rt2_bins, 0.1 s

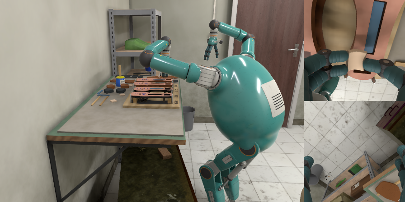R 372 -279 192, 0 0 -100, 0 100 0, 126, tips 0 -75 146, 12 74 147, -12 74 147. L 469 133 94, 0 1 -100, 71 -70 0, 20, tips 0 21 130, 12 -16 131, -12 -16 131. Base. Camera -618 1293 466, 69 -65 -33, -69 -72 -1

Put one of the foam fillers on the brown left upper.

0 128 128 128 128 128 128 0 128 128 128 128 128 128 128 128 128 127 124 124 129 128 124 216 128 128 128 128 128 128 128 128 128 128 128 128
